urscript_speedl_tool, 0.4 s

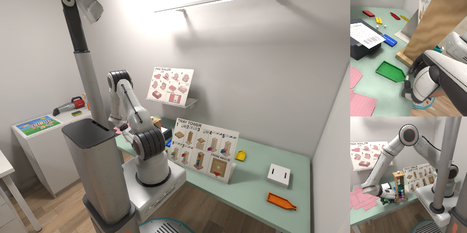R -299 737 1042, 7 99 12, 87 0 -49, 13, tips 24 42 154, 25 92 157, 9 61 105, -14 57 94, -30 55 85. Base. Camera 1561, -2 42 91, 100 5 0

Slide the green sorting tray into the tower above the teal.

speedl(in_tool([-0.008, 0.001, 0.040, -0.01, 0.08, 0.00]), a=5)
rq_move(231)
set_thumb([0.000, 0.000, 0.000])
set_index([0.000, 0.000, 0.000])
set_middle([0.000, 0.000, 0.000])
set_ring([0.000, 0.000, 0.000])
set_little([0.000, 0.000, 0.000])
set_base([0.000, 0.000, 0.000])
